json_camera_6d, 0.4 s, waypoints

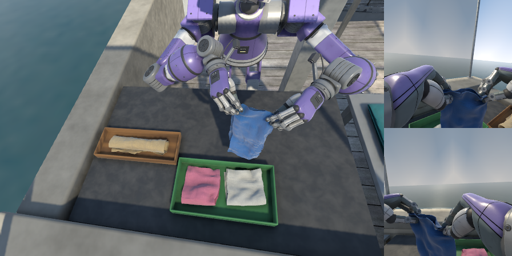R 145 -60 629, 59 77 26, -38 54 -75, 0, tips 12 38 125, 21 48 125, 5 52 127, -12 47 122. L 238 -29 600, -69 40 60, 35 -55 76, 0, tips 17 -47 121, 22 -59 126, 4 -57 124, -13 -53 122. Base. Camera 1647, -11 -52 -85
{"right": {"position": [0.145, -0.060, 0.629], "rotation": [0.716, -0.344, -0.607, -0.377, 0.541, -0.752], "gripper": 0.000, "thumb": [0.012, 0.038, 0.125], "index": [0.021, 0.048, 0.125], "middle": [0.005, 0.052, 0.127], "ring": [-0.012, 0.047, 0.122]}, "left": {"position": [0.238, -0.029, 0.600], "rotation": [-0.632, -0.738, -0.236, 0.353, -0.545, 0.761], "gripper": 0.000, "thumb": [0.017, -0.047, 0.121], "index": [0.022, -0.059, 0.126], "middle": [0.004, -0.057, 0.124], "ring": [-0.013, -0.053, 0.122]}, "base": [0.000, 0.000, 0.000]}

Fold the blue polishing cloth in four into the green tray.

{"right": {"position": [0.150, -0.072, 0.629], "rotation": [0.698, -0.215, -0.683, -0.525, 0.495, -0.693], "gripper": 0.000, "thumb": [0.019, 0.069, 0.110], "index": [0.019, 0.030, 0.117], "middle": [0.005, 0.041, 0.121], "ring": [-0.012, 0.047, 0.122]}, "left": {"position": [0.231, -0.022, 0.591], "rotation": [-0.556, -0.807, -0.200, 0.487, -0.511, 0.708], "gripper": 0.000, "thumb": [0.018, -0.064, 0.113], "index": [0.020, -0.042, 0.119], "middle": [0.004, -0.051, 0.122], "ring": [-0.013, -0.053, 0.122]}, "base": [0.000, 0.000, 0.000]}
